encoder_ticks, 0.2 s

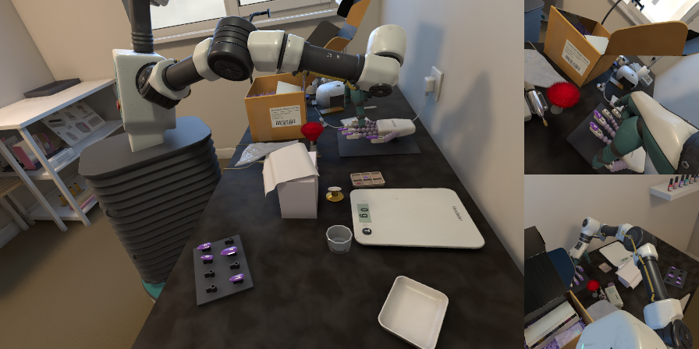R joints -28 119 54 0 82 69, 521 -500 874, 4 10 -99, 38 92 11, 71, tips 15 -12 123, 15 105 124, 6 43 74, -9 40 66, -21 39 59. Torso joints 137. Base. Camera -5 -1057 1195, 31 78 -55, 87 -46 -16
1732,3406,2659,2051,2985,2828,71,15,-12,123,15,105,124,6,43,74,-9,40,66,-21,39,59,137,0,0,2048

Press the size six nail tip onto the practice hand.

1731,3412,2669,2057,2967,2831,53,15,-1,124,15,94,126,6,43,74,-9,41,66,-21,39,60,137,0,0,2048
